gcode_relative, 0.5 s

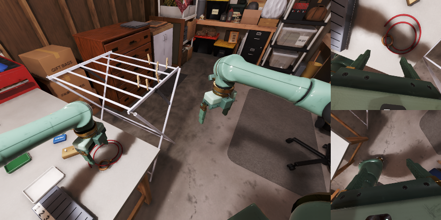R 425 -380 237, 0 0 -100, 0 -100 0, 110. L 522 91 134, -1 1 -100, 79 -62 -2, 84. Base. Camera 130 -34 640, 68 -30 -67, -40 -92 0

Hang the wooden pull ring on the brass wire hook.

T2 G91 G1 X22.6 Y11.2 Z-67.8 A-0.1 B-0.2 C30.7 S74.0
